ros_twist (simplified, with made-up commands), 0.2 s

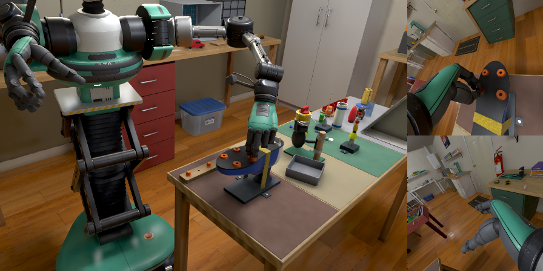R 526 -188 409, 63 56 -54, 70 -72 6, 96, tips 15 -12 123, 21 106 124, 4 106 125, -13 107 122, -28 104 102. L 561 273 173, 0 1 -100, -73 68 1, 2, tips 16 -37 124, 23 -52 124, 6 -57 125, -10 -41 61, -22 -40 55. Base. Camera 1136 -254 614, -75 47 -46, 51 86 5

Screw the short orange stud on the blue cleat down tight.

right_twist: {linear: {x: 0.000, y: 0.000, z: 0.000}, angular: {x: 0.00, y: 0.00, z: 0.00}}
right_gripper: {position: 0.096}
right_thumb: {thumb_x: 0.000, thumb_y: 0.000, thumb_z: 0.000}
right_index: {index_x: 0.000, index_y: 0.000, index_z: 0.000}
right_middle: {middle_x: 0.000, middle_y: 0.000, middle_z: 0.000}
right_ring: {ring_x: 0.000, ring_y: 0.000, ring_z: 0.000}
right_little: {little_x: 0.000, little_y: 0.000, little_z: 0.000}
left_twist: {linear: {x: -0.003, y: 0.001, z: -0.003}, angular: {x: -0.03, y: 0.02, z: -1.79}}
left_gripper: {position: 0.000}
left_thumb: {thumb_x: 0.000, thumb_y: 0.000, thumb_z: 0.000}
left_index: {index_x: 0.000, index_y: 0.000, index_z: 0.000}
left_middle: {middle_x: 0.000, middle_y: 0.000, middle_z: 0.000}
left_ring: {ring_x: -0.005, ring_y: -0.005, ring_z: -0.009}
left_little: {little_x: 0.000, little_y: 0.000, little_z: -0.006}
cmd_vel: {linear: {x: 0.000, y: 0.000}, angular: {z: 0.00}}
